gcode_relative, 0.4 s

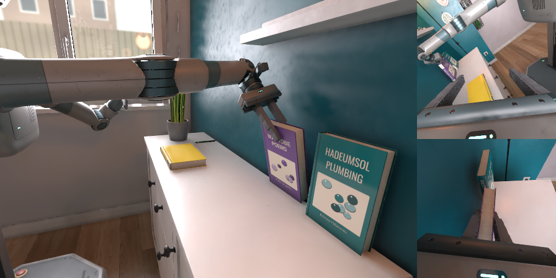R 862 -327 200, 19 -68 -70, -97 0 -26, 32. L 490 264 251, -4 -91 -41, -88 22 -41, 128. Camera 426 -832 361, 35 90 -27, 93 -36 2

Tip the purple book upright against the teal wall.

T1 G91 G1 X-8.7 Y-2.8 Z2.7 A0.2 B4.0 C0.0 S21.5
T2 G91 G1 X-0.2 Y0.0 Z0.1
